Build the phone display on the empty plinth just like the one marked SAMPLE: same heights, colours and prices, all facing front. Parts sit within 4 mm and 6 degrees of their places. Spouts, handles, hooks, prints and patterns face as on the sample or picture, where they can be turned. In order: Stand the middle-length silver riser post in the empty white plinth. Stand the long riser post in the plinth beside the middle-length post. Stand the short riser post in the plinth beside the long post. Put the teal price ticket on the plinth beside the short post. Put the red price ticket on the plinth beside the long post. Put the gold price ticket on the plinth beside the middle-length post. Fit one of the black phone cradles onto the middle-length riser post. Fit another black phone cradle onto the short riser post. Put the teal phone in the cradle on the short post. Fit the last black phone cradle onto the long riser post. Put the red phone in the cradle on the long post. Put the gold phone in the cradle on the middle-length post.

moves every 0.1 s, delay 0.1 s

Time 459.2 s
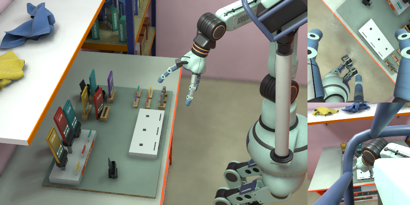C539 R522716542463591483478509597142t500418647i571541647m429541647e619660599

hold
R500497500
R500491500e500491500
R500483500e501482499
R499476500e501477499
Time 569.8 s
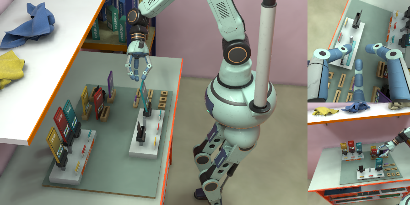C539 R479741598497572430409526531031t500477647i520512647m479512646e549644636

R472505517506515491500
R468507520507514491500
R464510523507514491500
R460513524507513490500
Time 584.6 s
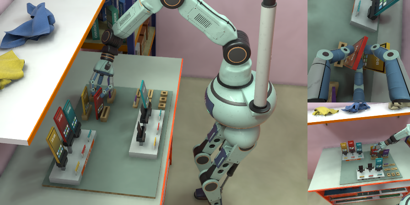C539 R436769604475570433406499535014t500487647i513508647m487508648e517668639

Rt500510498i495497499m505497498
Rt500513496i493494497m507495497
Rt500516494i492492496m510492496
Rt500517492i491488494m511489494
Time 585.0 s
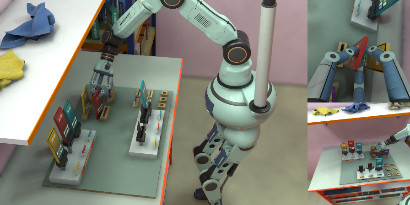C539 R436769604475570433406499535011t500491648i512510648m488510648e517668639

Rt500517490i489485492m512486493
Rt500517488i488482490m512483490
hold
hold
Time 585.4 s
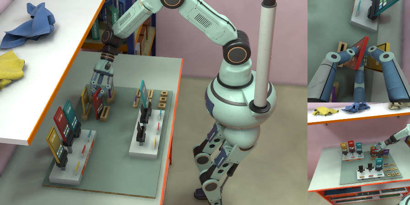C539 R436769604475570433406499535009t500489648i511507648m489507648e517668639

R500491500
R500482500
R500478500
R500479500
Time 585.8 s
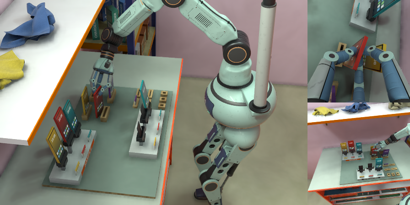C539 R436764604474570433406499535009t500489648i511507647m489507647e520666639

R503480497499499500500
R507479494499498500500
R514473487498497500500
R521468480498496499500
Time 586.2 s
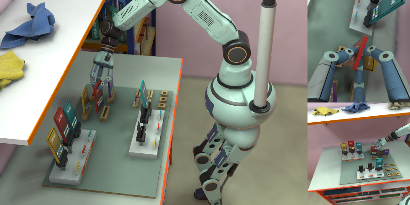C539 R438755602476569432406500533009t500489648i511507647m489507647e525660638

R525465475498497498500
R527466473498497496500
R529468471498497495500
R531469471498497495500
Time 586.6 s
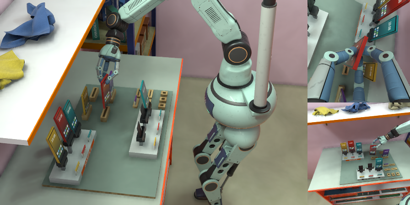C539 R451739589482568429404505529009t500489648i511507647m489507647e537651634

R534471472498497495500
R536474474498497494500
R539478476499496494500
R542483479499495494500
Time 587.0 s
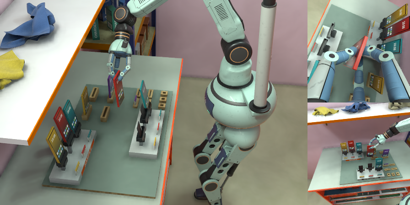C539 R467727578491567427404513524009t500489648i511506647m489507647e549644631

R542495485500495494500
R539506490501496495500
R527518495501497497500
R515525498501497498500
